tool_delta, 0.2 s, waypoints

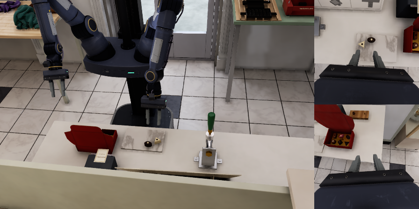R -553 893 1039, 3 77 -64, -100 1 -5, 40. L -88 972 896, -9 88 -46, -98 0 18, 40. Base. Camera 1835, -5 69 72, 100 7 0

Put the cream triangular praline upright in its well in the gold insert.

R500500500500500500500 L497474504500499500500 B500500500
